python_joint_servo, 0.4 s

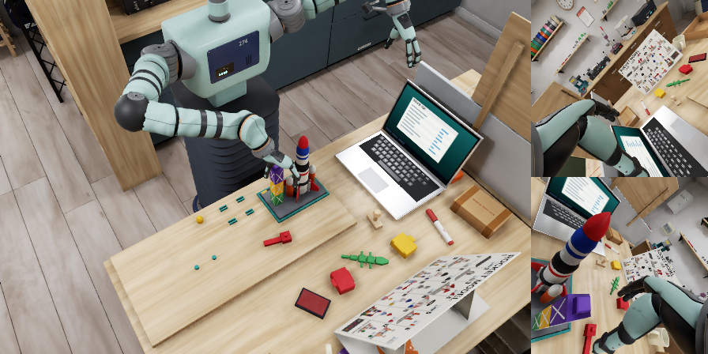R joints 103 60 -100 115 81 -52 62, 477 -101 227, 7 -11 -99, 78 63 -2, 72, tips 12 -3 105, 18 81 106, 3 81 105. L joints 83 95 -47 110 123 -101 71, 438 339 440, 0 0 -100, -100 0 0, 81, tips 13 10 103, 18 -89 104, 3 -90 105. Torso joints 351. Base. Camera 1097 -550 1254, -51 32 -80, 56 83 -2
right.servo_j([1.795, 1.051, -1.740, 2.010, 1.422, -0.907, 1.090])
right.gripper.move(0.072)
right.move_thumb(0.012, -0.003, 0.105)
right.move_index(0.018, 0.081, 0.106)
right.move_middle(0.003, 0.081, 0.105)
left.servo_j([1.456, 1.657, -0.822, 1.924, 2.154, -1.761, 1.231])
left.gripper.move(0.081)
left.move_thumb(0.013, 0.010, 0.103)
left.move_index(0.018, -0.089, 0.104)
left.move_middle(0.003, -0.090, 0.105)
torso.move(0.351)
base.move(0.000, 0.000, 0.000)

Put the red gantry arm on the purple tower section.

right.servo_j([1.658, 1.051, -1.694, 1.830, 1.752, -0.684, 0.054])
right.gripper.move(0.073)
right.move_thumb(0.012, -0.004, 0.105)
right.move_middle(0.003, 0.082, 0.105)
